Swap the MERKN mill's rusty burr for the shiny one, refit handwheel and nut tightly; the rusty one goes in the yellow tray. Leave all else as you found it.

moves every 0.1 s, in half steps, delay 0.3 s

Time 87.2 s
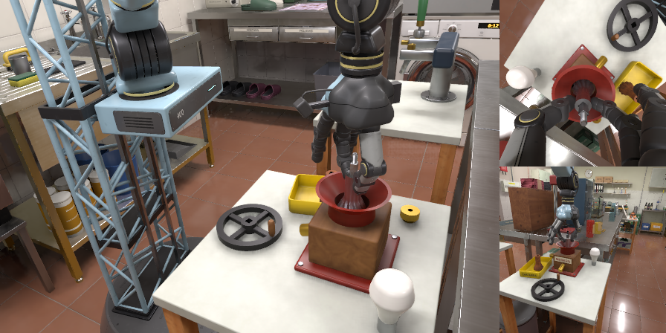C529 R537584386500600500481500598023t500476676i530595676m500523678r470596676e460443435

Rt500499500
Rm500501499
R499498502t500497500m500502500
R499486502t500492500i500510495m500507500r500509495
R500474500t500487499i500519490m500510500r500516491
R500458500t500490500i500520489r500520487
R497450501t500494500i500515490r500518487
R482458510t500498500i500511491
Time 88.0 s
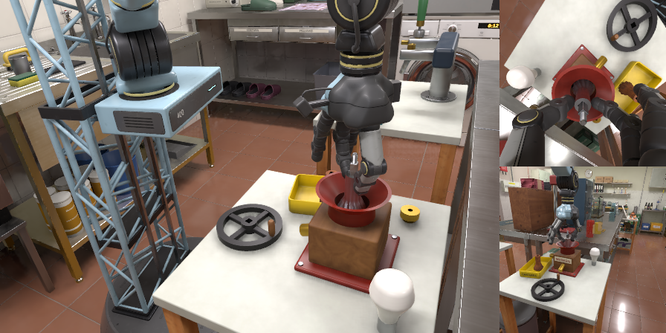C529 R537582387500600500481500598034t500471676i530600674m500528678r470600674e459442437

R462472521500502500500i500509492r500508493
R436486535500504500500i500508493r500505496
R416492543500506500500i500505496
R405502550502508501500i500505496
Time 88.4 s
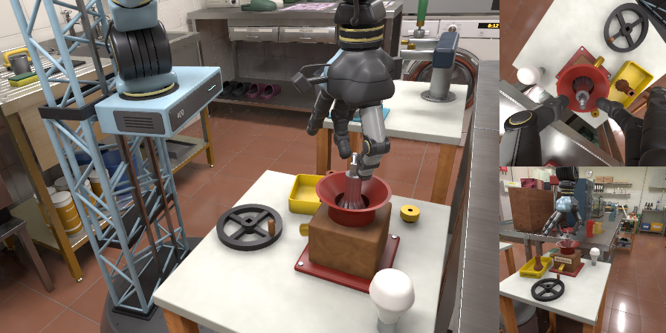C529 R535574388500600500481500598048t500463676i530618663m500534678r470620660e454438442

R402512550502510501500
R404524551502510501500
R406536548502508501500
R414552544502508501500i500502498
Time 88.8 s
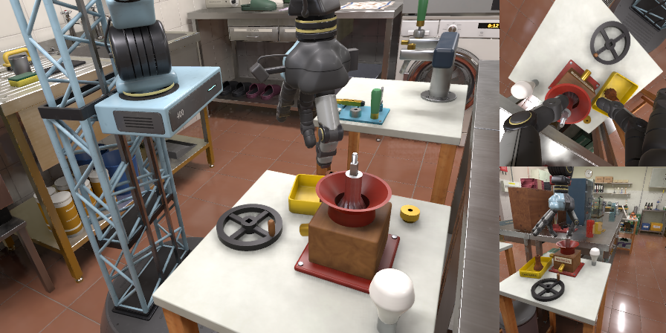C529 R517573397501600500486501599048t500463676i530624658m500535678r470625657e445431455

R424568539502508501500
R440586532501508503500
R456596523499508502500
R471596515500508500500
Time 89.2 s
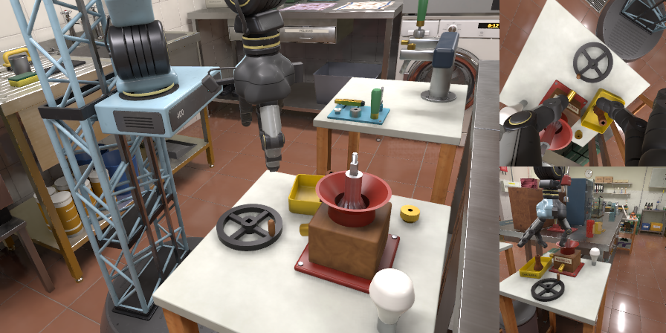C529 R499582407501600500492500600048t500463676i530623659m500535678r470625657e440428461

R482588510500506500500
R492566504
R499542502
R500516500
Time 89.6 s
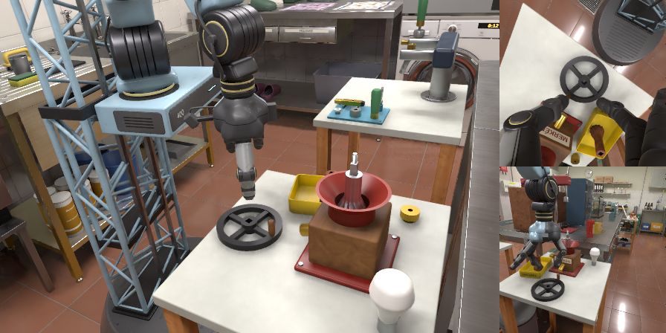C529 R490601411500600500498500600048t500463676i530623659m500535678r470625657e446433449

R499504502
hold
hold
R500512500
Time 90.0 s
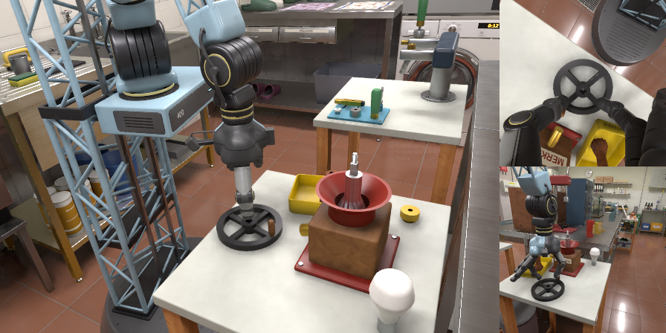C529 R489609411500600500499500600048t500463676i530623659m500535678r470625657e449436444

R500528500
R501550498
R498560499
R500554500
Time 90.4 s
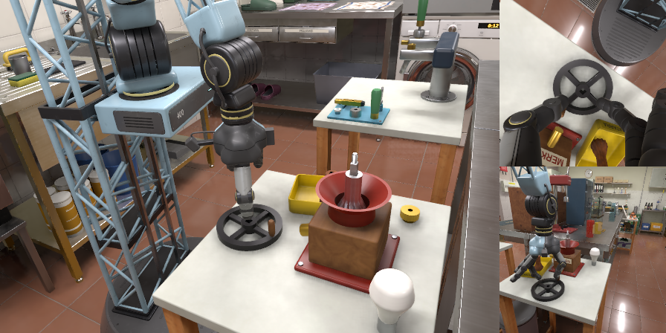C529 R489611412500600500499500600048t500463676i530623659m500535678r470625657e451437442

R500536500
R500516500
hold
hold
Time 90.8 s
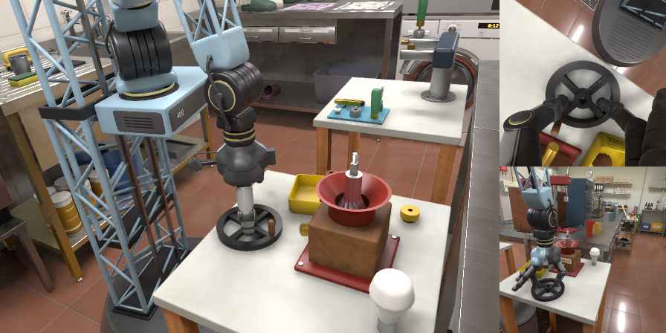C529 R489622411500600500499500600048t500463676i530623659m500535678r470625657e459444434

R499502502t500501500i500502498m500499500
Rt500505500m500495500
Rt500508500m500492500
R500500500t500511500m500490500
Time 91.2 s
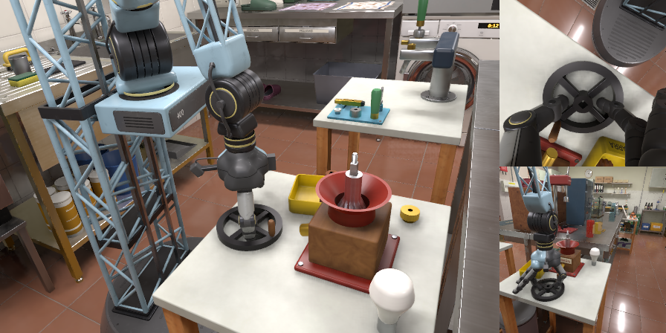C529 R489623412500600500499500600048t500463676i530623659m500535678r470625657e459444434

Rt500501500m500499500
Rt500507498i500501499m500490497r500498501
Rt500515495i500498502m500476491r500495504
R500498500t500525490i500495504m500463483r500493506
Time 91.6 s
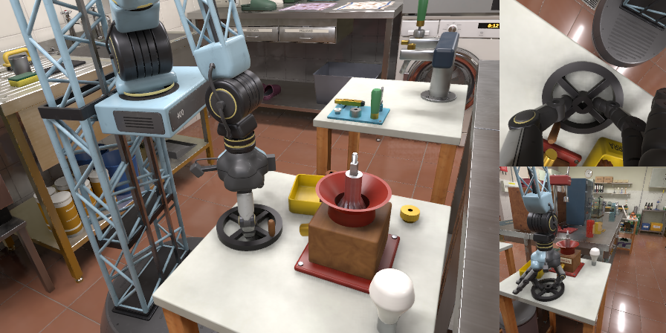C529 R489623412500600500499500600033t500471676i530622660m500527678r470625657e460444434

R500486500t500525490i500492506m500464483r500492506
R500470500t500525490i500492506m500464484r500492506
R500442500500498500500i500495504r500492506
R503416499500496500500i500498501r500492505
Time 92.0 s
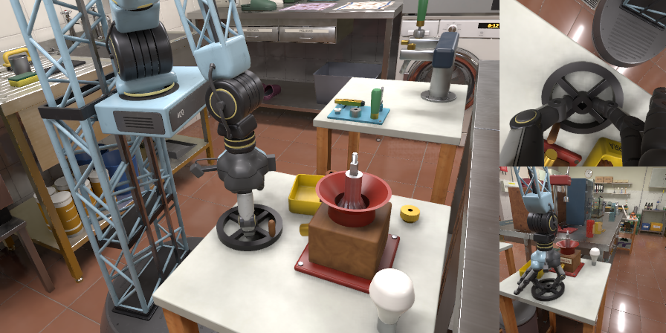C529 R489622412500600500499500600028t500473675i530615665m500524677r470618663e459443435

R504398498500494500500r500492505
R509390497502492501500m500464483r500492505
R518388490502490501500i500496502r500492505
R526390486501490498500i500494503r500492504
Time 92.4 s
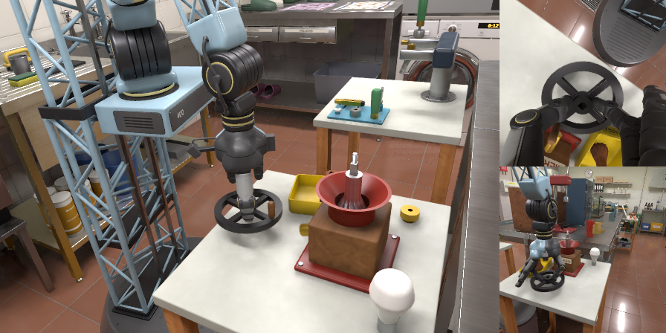C529 R490607411500600499496501600028t500473675i530608670m500524677r470608670e447435446

R535394483501490498500
R544400477502488501500i500494503r500496502
R559410469502488501500i500494503r500496502
R570420463500488500500
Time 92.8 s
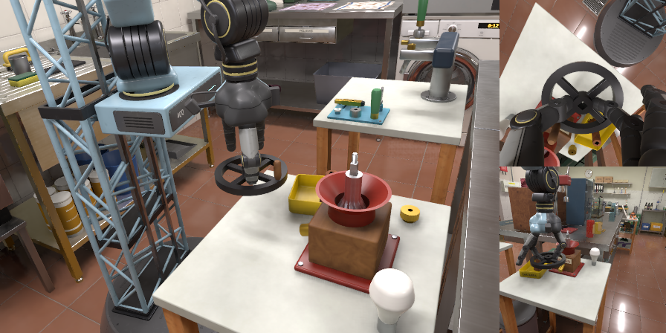C529 R495584409500600499489501599028t500473675i530603672m500524677r470598675e439428462

R582436456500490500500i500495502
R591452452500490500500
R596472449501490498500
R596486449501490498500
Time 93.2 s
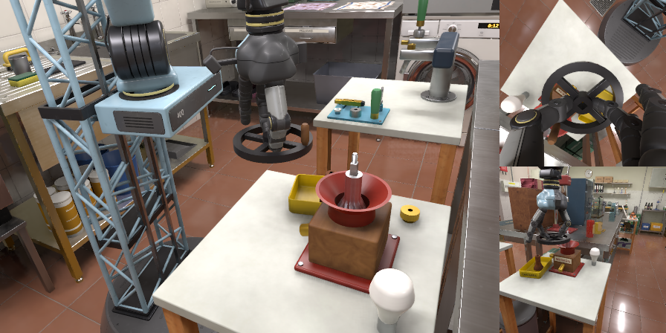C529 R508567402500600500480500598028t500473675i530597675m500524677r470595676e440427463

R593498454498490499500
R584506457498492499500
R558512471
R531516482
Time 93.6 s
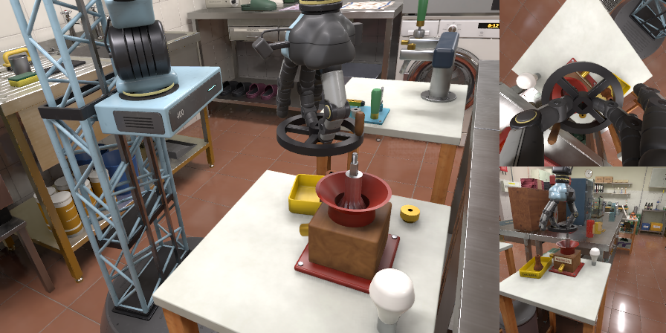C529 R528563391500600501473499596028t500473675i530595676m500524677r470595677e448434449

R512510493
hold
hold
hold
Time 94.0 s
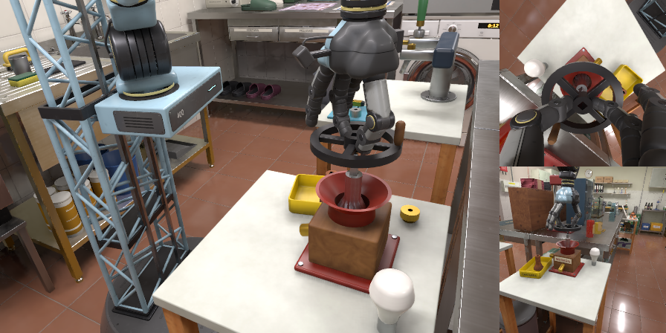C529 R537566387500600501472499596028t500473675i530595676m500524677r470595677e453438441

hold
R499504502500502500500
R499508502
R500512500500502500500
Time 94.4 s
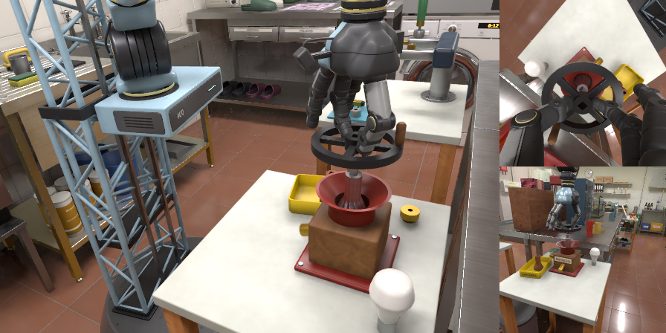C529 R537566387500600500472500596028t500473675i530595676m500524677r470595677e453438442

R500510500
R500510500
R499510502
R500510500
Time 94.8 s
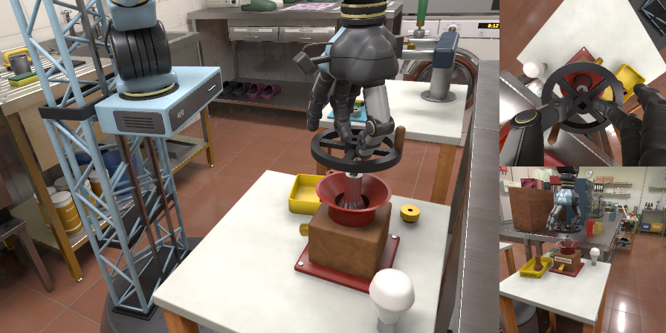C529 R537568387500600500473500596028t500473675i530595676m500524677r470595677e454439441

R500510500
R502510501
R502512501
R500512500
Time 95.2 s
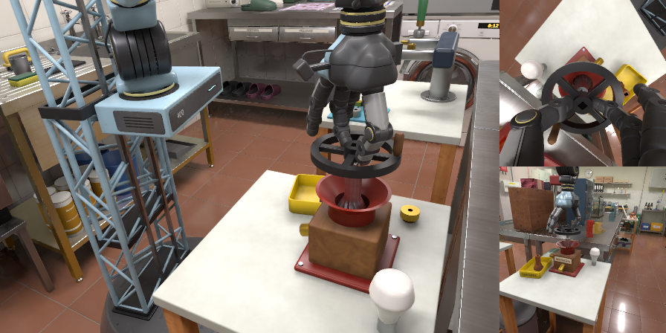C529 R537570387500600500473500596028t500473675i530595676m500524677r470595677e454439440

R498510499
R499510502
R499510502
R500510500
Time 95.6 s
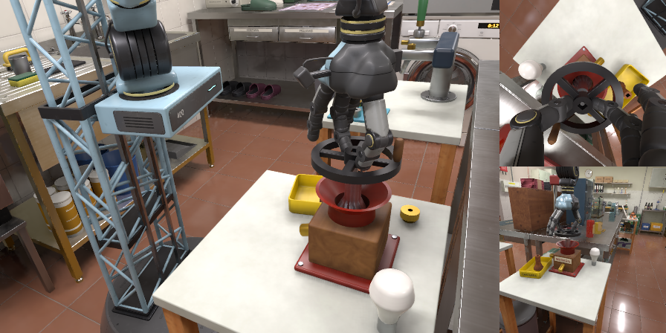C529 R537573387500600500473500596028t500473675i530595676m500524677r470595677e455440439

R500510500
R500510500
R500510500
R500510500
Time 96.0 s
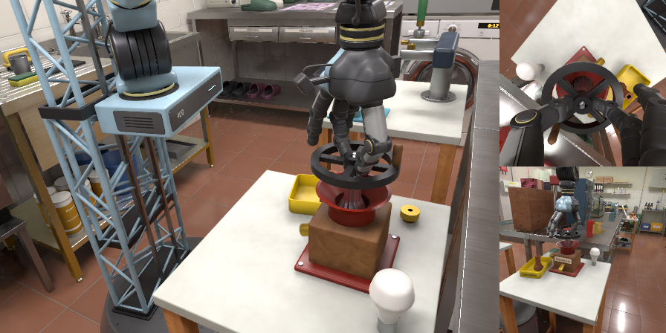C529 R537575387500600500473500596028t500473675i530595676m500524677r470595677e456441438

R500512500
R500512500
R500510500
R500498500
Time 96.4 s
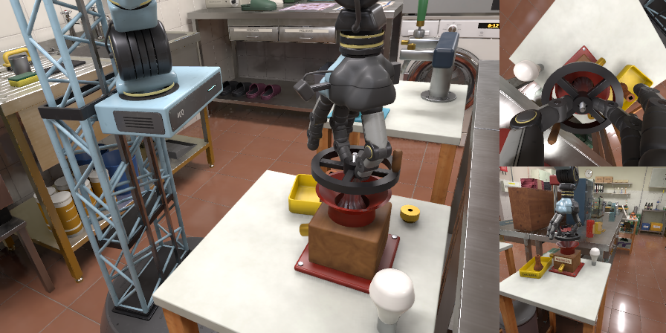C529 R537578387500600500473500596028t500473675i530595676m500524677r470595677e456442437

hold
hold
hold
hold
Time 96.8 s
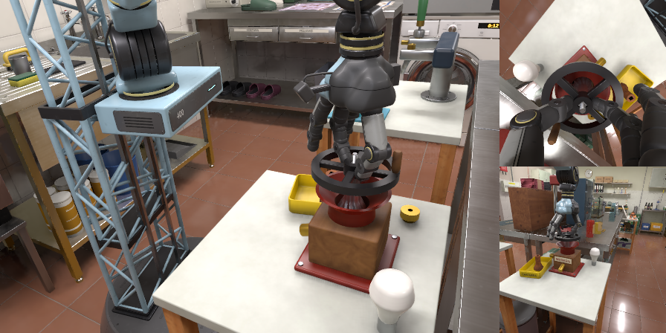C529 R537577387500600500473500596028t500473675i530595676m500524677r470595677e456442437

hold
Rt500512496m500481493
Rt500501500m500499500
Rt500499500m500501500
hold
Rt500499500
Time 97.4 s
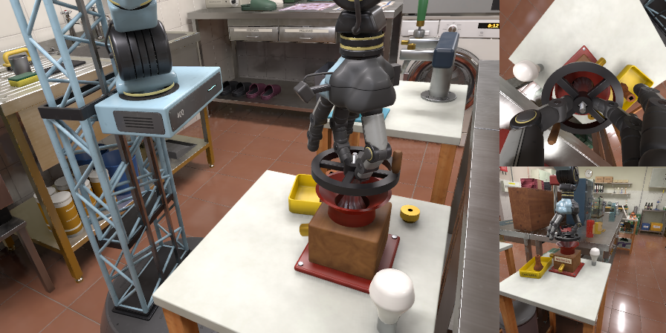C529 R537577387500600500473500596029t500473675i530595676m500525677r470595677e456442437

R499498502m500500499
R499486502t500495500i500502499m500504500r500502499
R500472500t500490500i500515492m500510500r500516491
R503446502500502500500t500490500i500517491m500509501r500519489
R510430507500504500500t500494501i500516490m500506501r500519488
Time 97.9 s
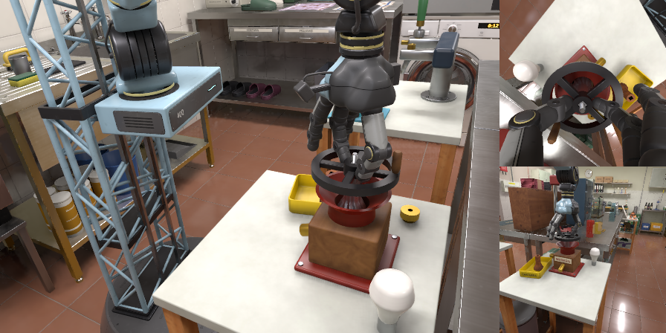C529 R537577387500600500473500596034t500470675i530595676m500527677r470595676e456441437

R528432519500508500500i500515489r500515489
R551452531500512500500i500513490r500512491
R574480544500516500500t500501500i500509493
R587502553500520500500i500505496r500504497
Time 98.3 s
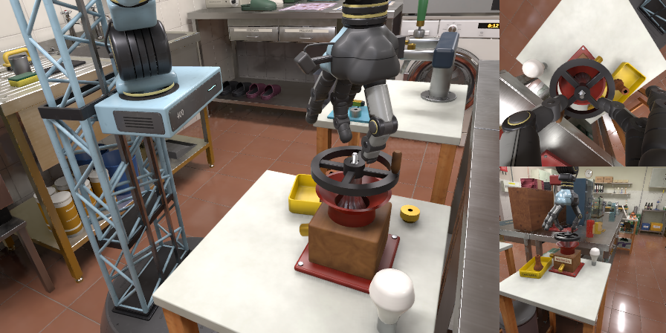C529 R539564388500600500476500597051t500461676i530614665m500536678r470616664e454438443

R590526557500522500500r500501499
R585546553500522500500
R573568546500522500500i500501499
R563582539500522500500r500502498
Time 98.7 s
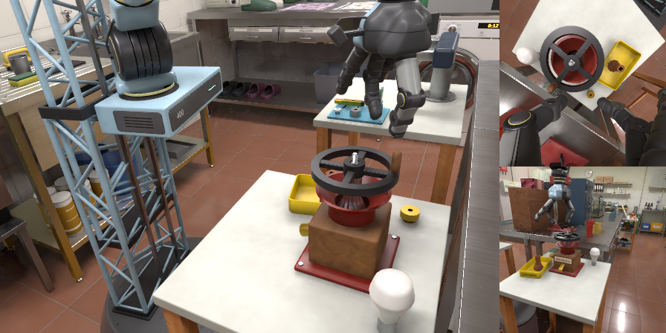C529 R556563399500600500490500599051t500462676i530623658m500536678r470624657e464440444

R548596529501522498500
R536602521499522497500
R524608514499522497500
R518608512498520499500
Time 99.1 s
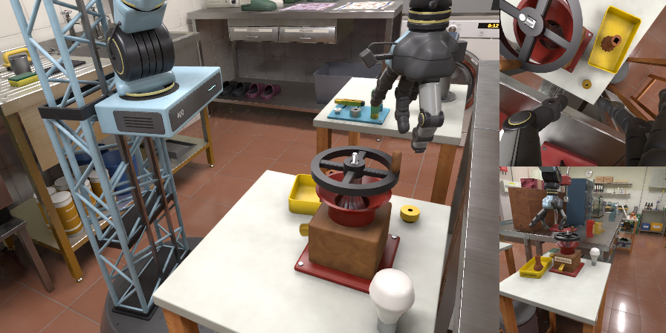C529 R570580407499600500506500600051t500462676i530624657m500536678r470623659e478448440

R510604507498518499500
R503592502499514497500
R500568500501508498500
R500542500
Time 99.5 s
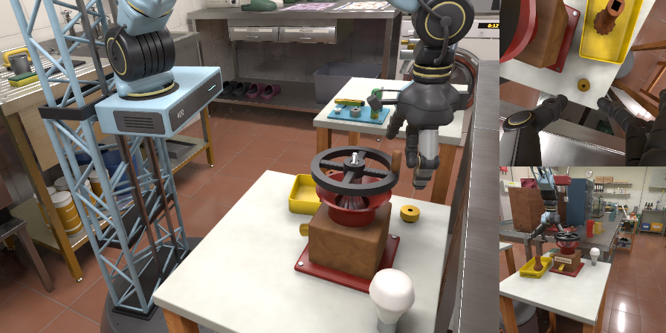C529 R574602410499600500521500598051t500462676i530624657m500536678r470623659e490458437

R500518500
hold
hold
hold
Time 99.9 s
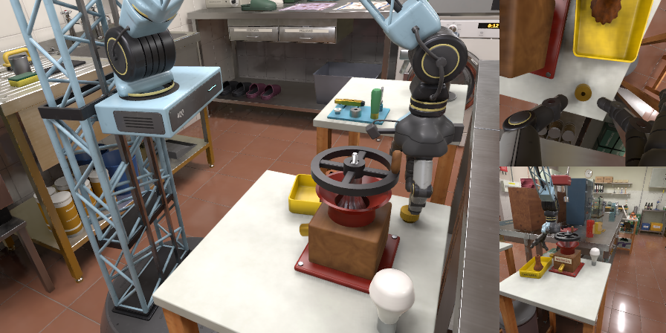C529 R574613410500600500525500597051t500462676i530624657m500536678r470623659e495463434

R500510500
R502520501
R502536501
R502544501
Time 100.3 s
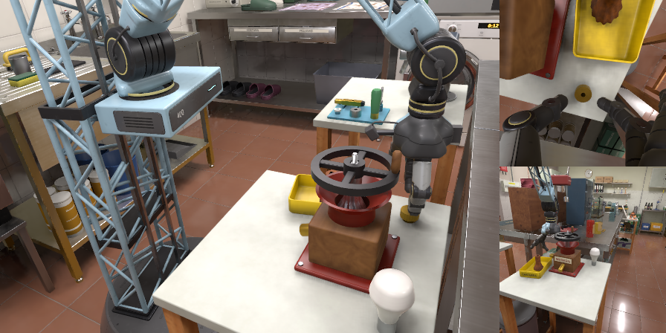C529 R574613410500600500525500597051t500462676i530624657m500536678r470623659e495463434

R500542500
R500528500
R500512500498500499500
hold
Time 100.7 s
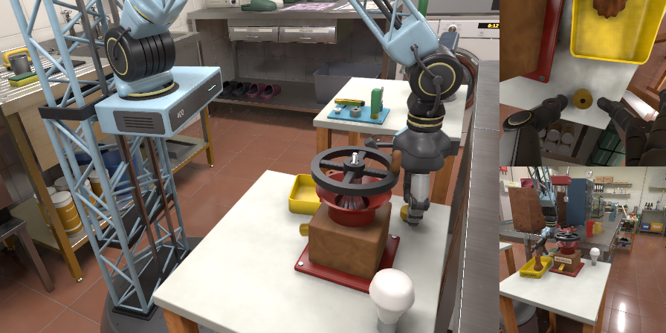C529 R574621410500600500525500597051t500462676i530624657m500536678r470623659e499467432

hold
hold
R500500500t500502500m500498500r500502498
R502502501t500505500m500495500
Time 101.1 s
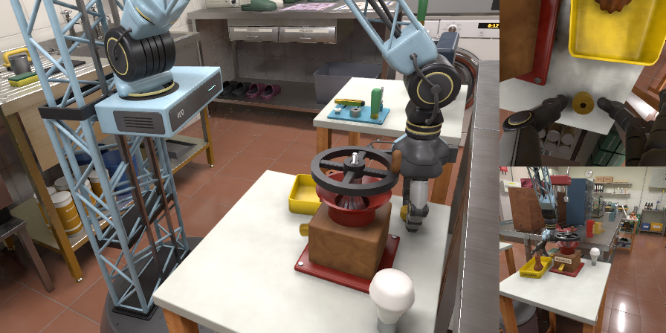C529 R574623410500600500525500597051t500462676i530624657m500536678r470623659e499468432

Rt500509500m500491500
Rt500511500m500489500
Rt500502499m500497499
R499498502t500506498i500496504m500491497r500500499
R499488502t500502500i500501500m500499500r500503497
R500474500t500501500m500499500
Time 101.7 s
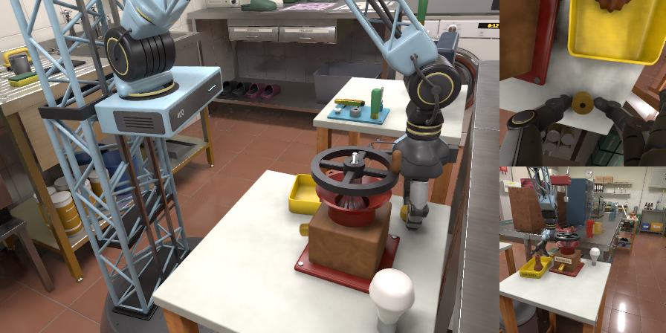C529 R574623410500600500525500597033t500470676i530624657m500527678r470622660e500468432

R498448499500496500500t500505499i500499501m500493498r500503497
R498424499500492500500t500509497i500494505m500485495r500498501
R497410498500482500500t500511497i500491508m500483495r500494505
R495408497500472500500t500510497i500491507m500488496r500494505
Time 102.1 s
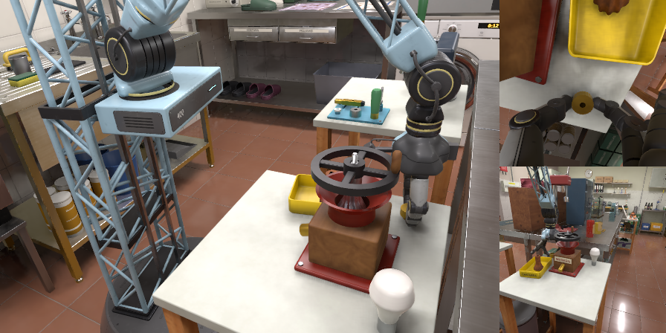C529 R574620410500600500525500597032t500471676i530624658m500527678r470620661e497465434

R492412494502466501500t500496502i500506495m500509504r500510491
R493444496502476501500t500494503
R497480498
hold
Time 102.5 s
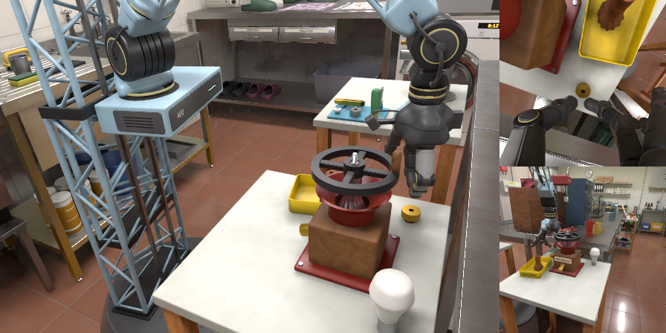C529 R574602410501600500509500600005t500481673i530615665m500510673r470613667e487456436

hold
hold
R502510501500504500500t500497500m500503500
R503524502500510500500t500494500m500506500
